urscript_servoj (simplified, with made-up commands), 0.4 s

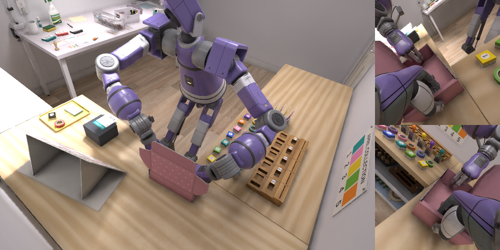R joints 109 8 -111 83 100 -40 -30, 433 124 35, 2 -11 -99, -14 98 -12, 3, tips 16 40 122, 21 59 124, 7 58 123, -11 44 56. L joints 47 63 -26 94 93 -80 -77, 415 334 39, 0 13 -99, -2 99 13, 17, tips 15 -35 123, 23 -67 125, 6 -67 124, -10 -42 58. Torso joints 421. Base. Camera 890 503 838, -63 -36 -69, -56 82 9
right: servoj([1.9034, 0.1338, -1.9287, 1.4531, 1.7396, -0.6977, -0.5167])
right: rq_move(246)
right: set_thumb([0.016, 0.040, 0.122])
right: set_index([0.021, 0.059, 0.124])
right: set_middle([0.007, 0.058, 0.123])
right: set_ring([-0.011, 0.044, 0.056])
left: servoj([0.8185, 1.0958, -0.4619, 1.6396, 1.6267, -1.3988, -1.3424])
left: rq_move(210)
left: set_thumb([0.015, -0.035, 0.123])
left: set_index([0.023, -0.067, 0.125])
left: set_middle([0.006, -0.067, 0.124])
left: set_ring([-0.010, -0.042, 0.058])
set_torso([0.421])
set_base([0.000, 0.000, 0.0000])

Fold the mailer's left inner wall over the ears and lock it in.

right: servoj([1.8988, 0.1320, -1.9294, 1.4450, 1.7427, -0.7035, -0.5266])
right: rq_move(255)
right: set_thumb([0.020, 0.074, 0.102])
right: set_index([0.020, 0.040, 0.116])
right: set_middle([0.006, 0.045, 0.116])
left: servoj([0.8192, 1.0930, -0.4676, 1.6277, 1.6139, -1.4001, -1.3497])
left: rq_move(255)
left: set_thumb([0.019, -0.062, 0.111])
left: set_index([0.022, -0.051, 0.120])
left: set_middle([0.005, -0.049, 0.117])
left: set_ring([-0.010, -0.042, 0.057])
set_base([0.000, 0.000, 0.0001])
